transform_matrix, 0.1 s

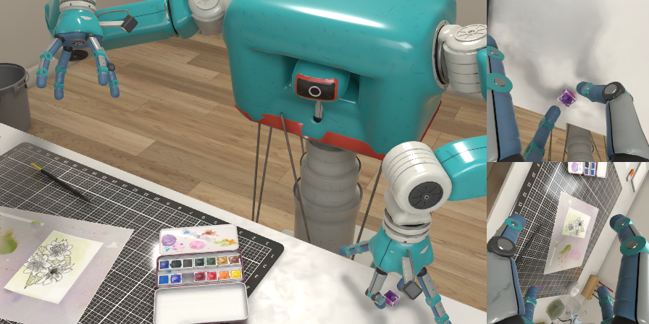R 472 -279 206, 54 37 -76, 84 -28 46, 124, tips 0 -69 124, 68 0 123, 0 68 123, -68 0 123. L 475 294 22, -2 0 -100, 94 -34 -2, 32, tips 0 23 123, 93 0 111, 0 -23 123, -96 0 109. Camera 1056 403 662, -69 -42 -59, -52 86 -1
right matrix: 0.040 0.843 0.537 0.472 0.888 -0.276 0.368 -0.279 0.458 0.462 -0.759 0.206; gripper: 0.124; thumb: 0.000 -0.069 0.124; index: 0.068 0.000 0.123; middle: 0.000 0.068 0.123; ring: -0.068 0.000 0.123
left matrix: 0.340 0.940 -0.017 0.475 0.940 -0.340 0.000 0.294 -0.006 -0.015 -1.000 0.022; gripper: 0.032; thumb: 0.000 0.023 0.123; index: 0.093 0.000 0.111; middle: 0.000 -0.023 0.123; ring: -0.096 0.000 0.109

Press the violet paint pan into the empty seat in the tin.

right matrix: 0.040 0.843 0.537 0.472 0.888 -0.276 0.367 -0.279 0.458 0.462 -0.759 0.205; gripper: 0.125; index: 0.069 0.000 0.123; middle: 0.000 0.069 0.123
left matrix: 0.340 0.940 -0.016 0.474 0.940 -0.340 0.000 0.294 -0.006 -0.015 -1.000 0.021; gripper: 0.033; thumb: 0.000 0.023 0.124; index: 0.095 0.000 0.110; ring: -0.097 0.000 0.108
